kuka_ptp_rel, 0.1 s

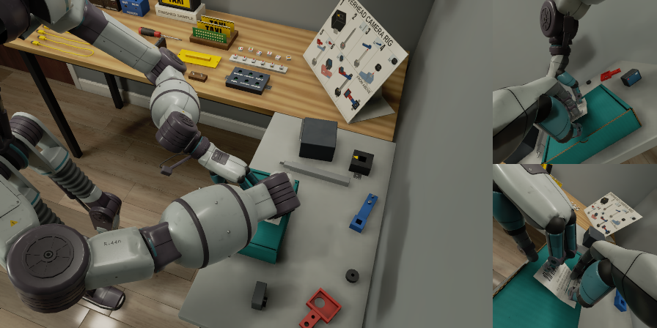R joints 91 27 -93 76 108 -51 -51, 752 19 85, 1 0 -100, 4 100 0, 18, tips 21 39 152, 30 76 153, 6 77 154. L joints 45 29 -53 119 -5 -78 55, 656 19 104, 34 1 -94, -94 9 -34, 19, tips 22 -38 153, 30 -77 154, 5 -77 155. Torso joints 528. Base. Camera 834 -576 1008, -17 61 -78, 96 27 0

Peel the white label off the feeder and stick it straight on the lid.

R: GRIP(0.2)
R: SET_thumb({thumb_x 0.3, thumb_y 1.2, thumb_z -0.4})
L: PTP_REL {A1 -0.01, A2 -0.04, A3 -0.19, A4 0.06, A5 -0.45, A6 -0.05, A7 -0.03}
L: GRIP(17.8)
